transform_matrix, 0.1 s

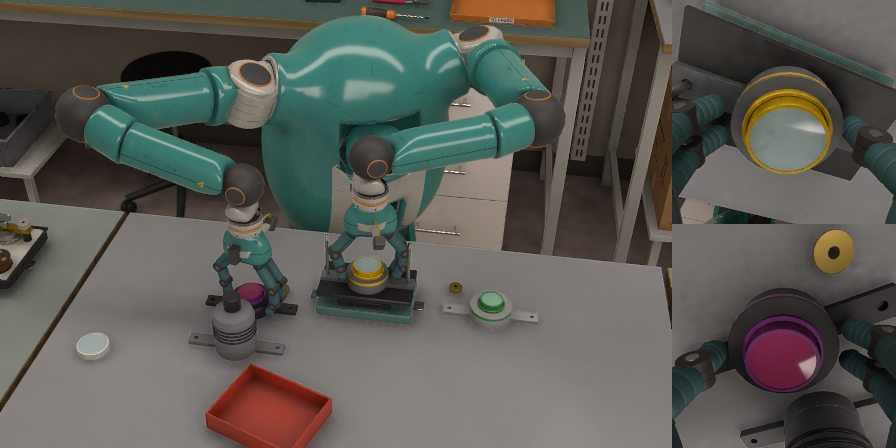R 339 -309 27, 1 -2 -100, 70 71 -1, 78, tips 0 -48 145, 12 47 147, -12 47 146. L 385 -103 71, -1 -1 -100, -15 -99 1, 77, tips 0 48 145, 12 -47 146, -12 -47 146. Base. Camera 1516 -469 1051, -78 21 -59, 27 96 -2
right matrix: -0.714 0.700 0.009 0.339 0.700 0.714 -0.020 -0.309 -0.021 -0.008 -1.000 0.027; gripper: 0.078; thumb: 0.000 -0.048 0.145; index: 0.012 0.047 0.147; middle: -0.012 0.047 0.146
left matrix: 0.988 -0.153 -0.013 0.385 -0.153 -0.988 -0.009 -0.103 -0.011 0.011 -1.000 0.071; gripper: 0.077; thumb: 0.000 0.048 0.145; index: 0.012 -0.047 0.146; middle: -0.012 -0.047 0.146
base: 0.000 0.000 0.000

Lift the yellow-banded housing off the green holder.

right matrix: -0.714 0.700 0.009 0.340 0.700 0.714 -0.020 -0.309 -0.020 -0.008 -1.000 0.026; thumb: 0.000 -0.049 0.145
left matrix: 0.988 -0.156 -0.015 0.384 -0.156 -0.988 -0.011 -0.103 -0.013 0.013 -1.000 0.071; gripper: 0.074; thumb: 0.000 0.044 0.145; index: 0.012 -0.042 0.146; middle: -0.012 -0.042 0.147
